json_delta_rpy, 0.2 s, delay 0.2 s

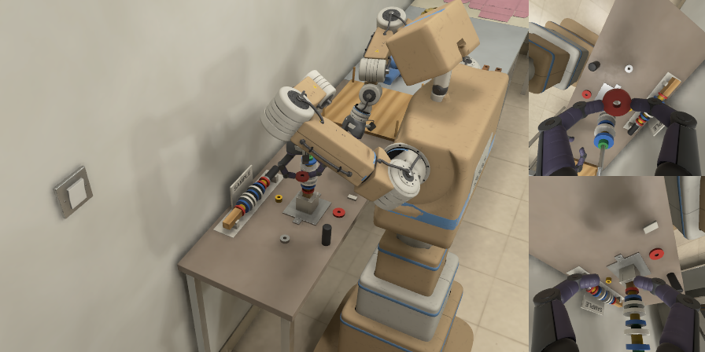R 319 -117 131, 24 35 -91, -82 57 0, 45, tips 0 -31 130, 0 30 131. L 317 155 243, 0 1 -100, 84 54 1, 34, tips 0 26 129, 0 -25 130. Base. Camera -216 1265 1275, 39 -66 -64, -87 -49 -2

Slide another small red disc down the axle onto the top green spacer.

{"right": {"position": {"x": -0.1, "y": -0.4, "z": 0.0}, "grip": 0.36}, "left": {"position": {"x": 13.8, "y": -43.6, "z": 13.2}, "rotation": {"roll": 0.2, "pitch": -0.3, "yaw": 2.4}, "grip": 0.15}}
